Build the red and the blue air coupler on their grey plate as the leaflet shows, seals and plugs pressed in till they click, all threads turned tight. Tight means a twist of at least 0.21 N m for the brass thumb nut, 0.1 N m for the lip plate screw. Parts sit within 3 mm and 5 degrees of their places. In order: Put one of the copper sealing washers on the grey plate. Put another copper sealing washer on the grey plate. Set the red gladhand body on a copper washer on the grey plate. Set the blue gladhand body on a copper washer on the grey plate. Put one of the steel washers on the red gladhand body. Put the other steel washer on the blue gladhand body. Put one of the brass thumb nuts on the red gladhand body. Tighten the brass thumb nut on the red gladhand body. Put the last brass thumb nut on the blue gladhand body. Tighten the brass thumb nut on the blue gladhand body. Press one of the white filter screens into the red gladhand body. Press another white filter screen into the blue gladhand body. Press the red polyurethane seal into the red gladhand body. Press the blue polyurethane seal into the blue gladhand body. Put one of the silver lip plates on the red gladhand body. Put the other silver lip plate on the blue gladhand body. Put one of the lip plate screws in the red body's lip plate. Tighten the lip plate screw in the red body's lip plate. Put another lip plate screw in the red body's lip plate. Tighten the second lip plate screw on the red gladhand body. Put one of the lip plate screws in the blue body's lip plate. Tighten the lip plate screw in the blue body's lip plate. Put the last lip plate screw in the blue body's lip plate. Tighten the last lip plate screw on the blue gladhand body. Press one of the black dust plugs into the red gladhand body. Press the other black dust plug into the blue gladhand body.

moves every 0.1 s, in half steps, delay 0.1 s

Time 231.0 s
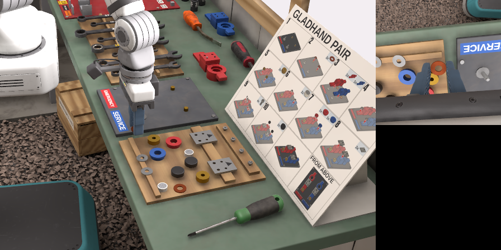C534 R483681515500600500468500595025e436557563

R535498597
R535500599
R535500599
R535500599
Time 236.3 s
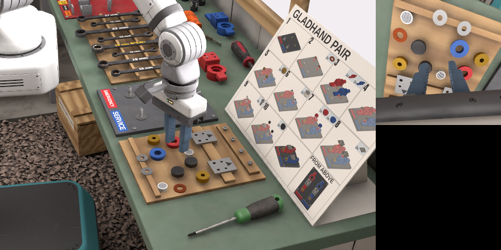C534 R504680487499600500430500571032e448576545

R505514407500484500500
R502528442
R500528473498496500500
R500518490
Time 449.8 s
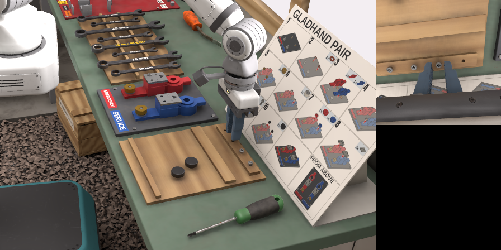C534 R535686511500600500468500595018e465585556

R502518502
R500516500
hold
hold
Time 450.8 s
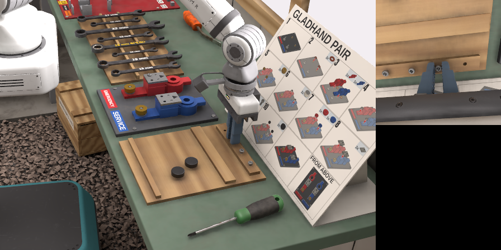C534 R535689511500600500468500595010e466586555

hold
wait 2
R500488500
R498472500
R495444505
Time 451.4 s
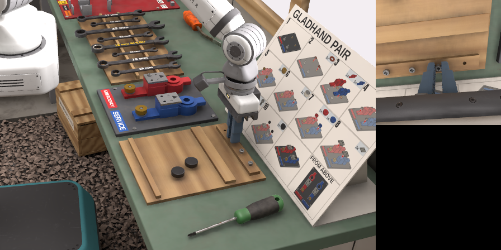C534 R535688511500600500468500595010e466586555

R488426513
R468430533
R448452552
R433476567
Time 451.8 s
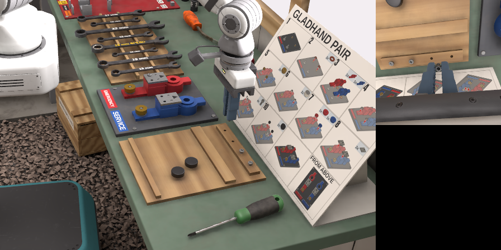C534 R531675516500600500468500595010e461577559

R429492572
R428500573
R428500573
R428500573
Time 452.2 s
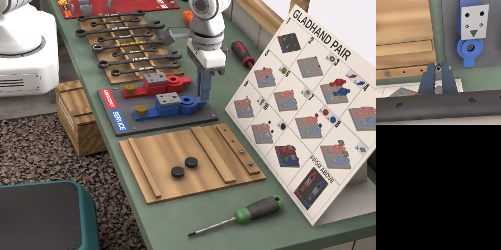C534 R516673531500600500468500595010e450563569

R428500573
R428500573
R428500575
R429500572
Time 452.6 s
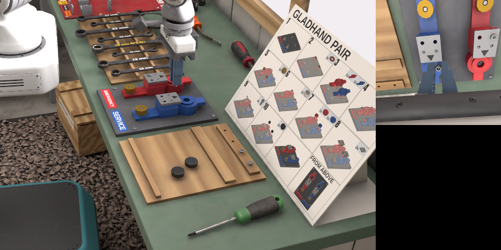C534 R499673548500600500468500595010e437552580

R435504567
R451512547
R471520529
R490520510
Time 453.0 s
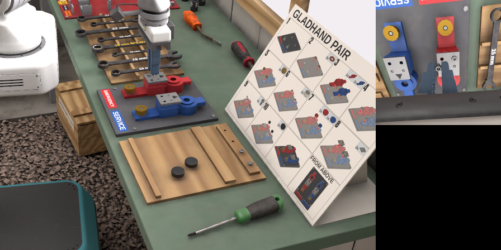C534 R488674559500600500468500595010e430548585

R498512502
R500504500
hold
hold
hold
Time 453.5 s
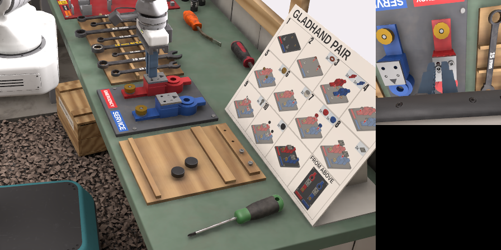C534 R488677559500600500468500595010e431548585

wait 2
R500502500
R500506500
R500510500
R500510500
R500512500
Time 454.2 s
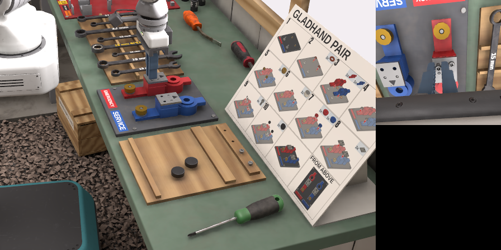C534 R488678559500600500468500595010e432549584

R500512498
R500508498
R500500500
hold
hold
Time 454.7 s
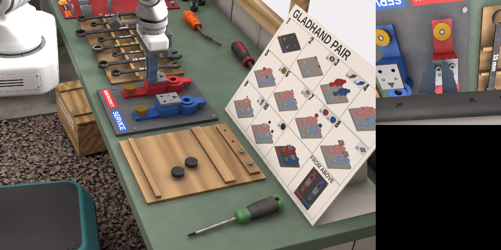C534 R488680559500600500468500595010e433549584

hold
hold
hold
R500500500500500500510
R500500500500500500504
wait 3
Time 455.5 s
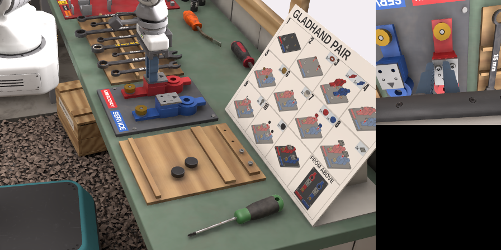C534 R488680559500600500468500595014e433549584

R502498500500518500500
R508494500500542500500
R511496502500556500500
R508500500500562500486
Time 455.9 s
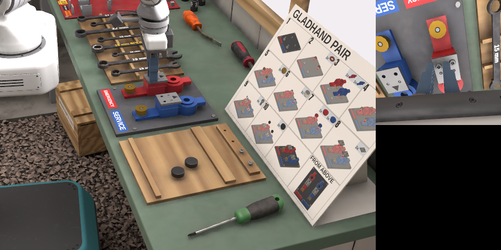C534 R489679559500600500492500600014e434550584

R503502495500580500500
R499500494500604500500
R497500495500618500500
R497500495500622500500
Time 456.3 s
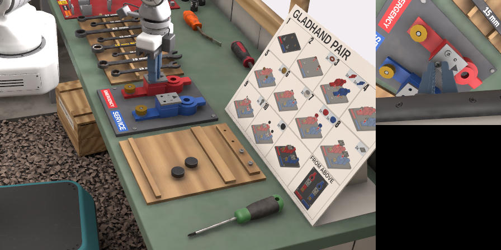C534 R489679559500600500558500582009e434550583

R495500495500600500500
R497500497500570500500
R498500498500548500500
R498500498500542500500
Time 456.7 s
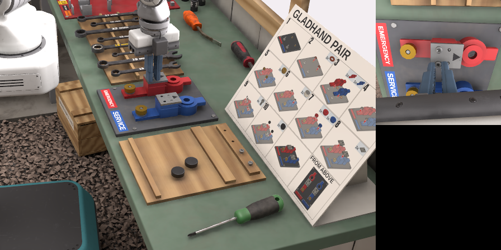C534 R489679558500600500591500541009e434550583

R498500498500540500500
R498500498500542500500
R496500499500564500500
R494500499500596500500
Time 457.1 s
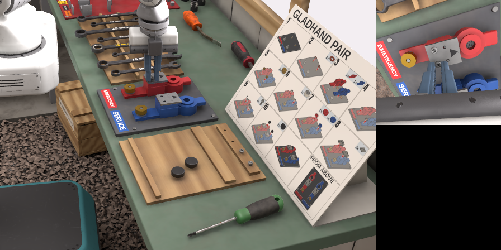C534 R488679558500600500600500502009e433550583

R492500500500618500500
R492500502500620500510
R496500501500552500505
R500500498500458500500
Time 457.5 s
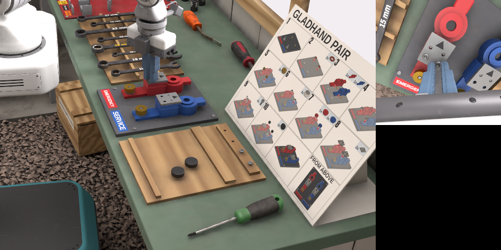C534 R487679558500600501579500438018e433549583

R503500497498418500500
R504500499498432500500
R502500500500452500500
R502500500500458500500
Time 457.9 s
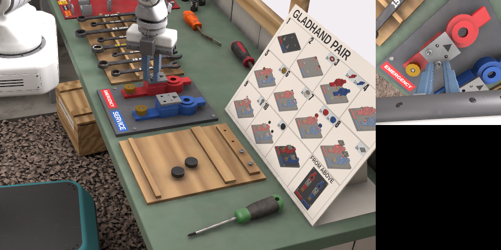C534 R488679558500600500598500483014e433549583

R502500500500460500500
R502500502500458500500
R504500501500436500500
R506498501500404500500
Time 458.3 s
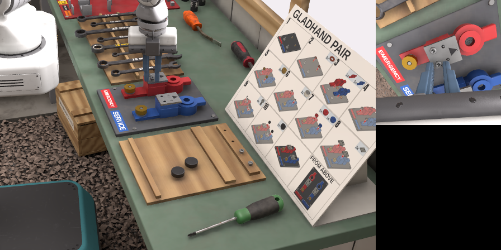C534 R488679558500600500598500518014e434550583

R505498503500384500500
R505500503498376500500
R505500505498376500500
R503500505500378500486
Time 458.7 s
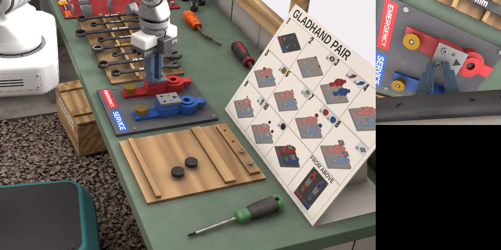C534 R489679559500600500549500587014e434550583

R500500502500446500500
R497500497500544500500
R497500495500606500500
R495500495500624500500
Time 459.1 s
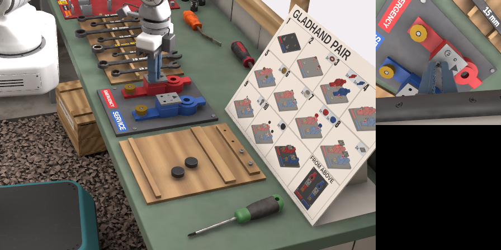C534 R489679559500600500548500587009e434550583

R495500495500624500500
R493500495502624500500
R493500497502624500500
R492500500500624500500
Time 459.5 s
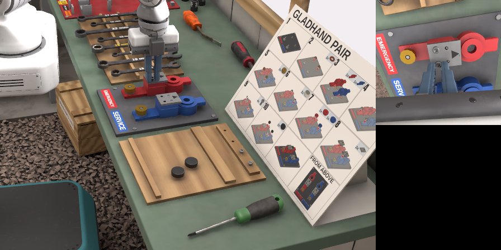C534 R488679558500600501600500505009e433550583

R492500500500624500500
R492500502500622500510
R496500501500554500505
R500500498498456500500
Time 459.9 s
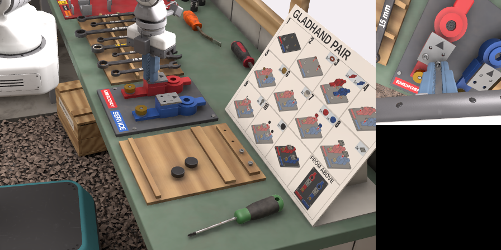C534 R487679558500600500577500437010e433549583

R503500497498394500500
R508500498500376502500
R506500501500376502500
R506500501500376500500
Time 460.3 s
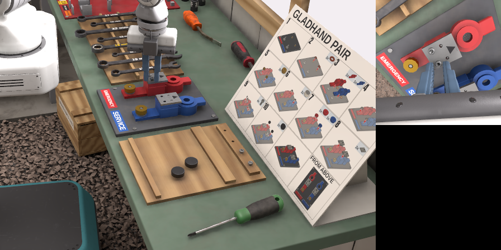C534 R488680558499600500599500515014e434550583

R507498503500376498500
R507498505500374500500
R505500505498374500500
R503500505500378500486
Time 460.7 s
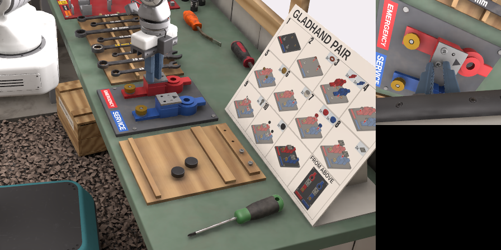C534 R489679559500600500559500581014e434550583

R500500502500448500500
R499500496500544500500
R497500495500606500500
R495500495500624500500
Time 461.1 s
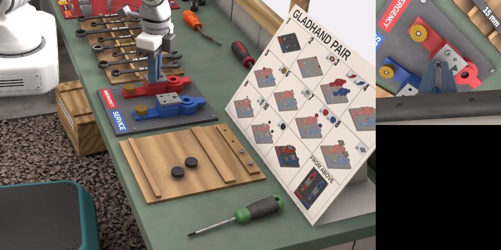C534 R489679559500600500558500582009e434550583

R495500495500624500500
R493500495500624500500
R491500498500624500500
R492500500500624500500
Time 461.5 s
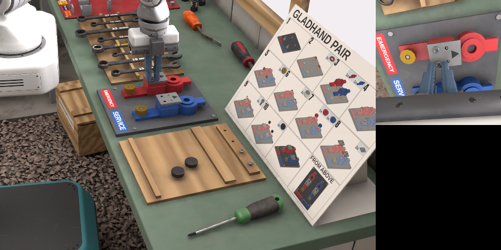C534 R488679558500600500600500505009e433550583

R492500502500624500500
R492500502500622500510
R496500501500554500505
R500500498500456500500
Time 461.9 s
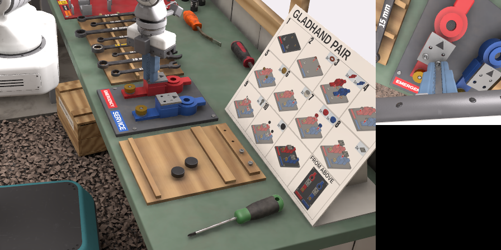C534 R487679558500600500579500438009e433549583

R503500497500394500500
R505500497500376502500
R506500499498374500500
R507500503500374500500
